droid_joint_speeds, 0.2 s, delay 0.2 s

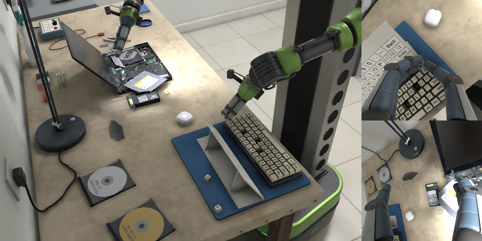R joints 39 -5 98 64 -83 68, 509 -365 222, 56 7 -83, -39 -86 -33, 126, tips 0 -75 146, 12 74 147, -12 74 147. L joints -20 -19 95 40 -79 27, 340 25 89, 43 -35 -83, -84 -50 -22, 6, tips 0 12 146, 12 -7 146, -12 -14 147. Torso joints 773. Base. Camera 943 698 824, -41 -65 -64, -81 58 -7

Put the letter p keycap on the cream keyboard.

[0.00, 0.00, 0.00, 0.00, 0.00, 0.00, 0.00, 0.000, 0.000, 0.000, 0.000, 0.000, 0.000, 0.000, 0.000, 0.000, 0.09, 0.14, -0.03, -0.02, -0.33, 0.72, 0.98, 0.000, 0.000, 0.000, 0.000, 0.000, 0.000, 0.000, 0.000, 0.000, 0.000, 0.000, 0.000, 0.00]
